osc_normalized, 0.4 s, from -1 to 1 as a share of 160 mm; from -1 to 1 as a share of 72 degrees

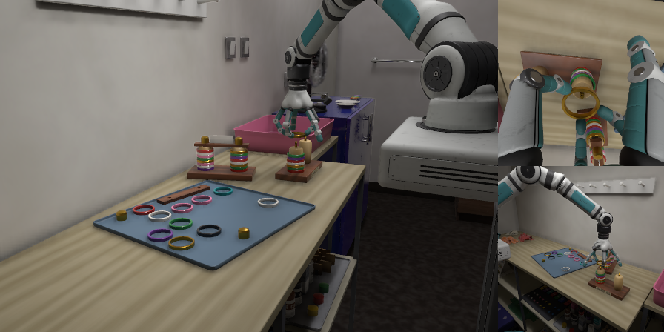R 545 -408 148, -1 0 -100, 70 72 0, 54, tips 0 -36 137, 100 -32 139, 21 28 136, -21 28 135, -100 -33 139. Base. Camera 36 965 443, 43 -86 -27, -89 -45 0

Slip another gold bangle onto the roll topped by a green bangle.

[-0.002, 0.004, -0.022, 0.000, 0.000, 0.007, 0.51, 0.000, 0.000, 0.000, 0.000, 0.000, 0.000, 0.000, 0.000, 0.000, 0.000, 0.000, 0.000, 0.000, 0.000, 0.000, 0.000, 0.000, 0.000]
